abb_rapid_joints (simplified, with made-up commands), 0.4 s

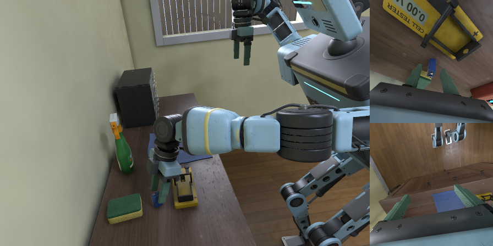R joints 17 131 52 118 -41 93 -125, 353 -249 313, 0 0 -100, 0 100 0, 110. L joints 129 9 -109 50 -92 72 -113, 728 138 46, 31 15 -94, -41 91 1, 46. Torso joints 327. Camera 656 612 528, -5 -88 -48, -99 11 -9
T_ROB_R: MoveAbsJ [16.6,131.3,51.9,118.4,-41.5,92.9,-125.4], v10, fine, tool0;
T_ROB_R: g_MoveTo 110.0;
T_ROB_L: MoveAbsJ [128.6,8.8,-109.2,50.2,-92.4,72.4,-112.6], v10, fine, tool0;
T_ROB_L: g_MoveTo 45.9;
Set_torso [327.1];

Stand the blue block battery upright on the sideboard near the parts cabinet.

T_ROB_L: MoveAbsJ [127.9,8.7,-109.4,50.0,-92.7,71.7,-112.4], v20, fine, tool0;
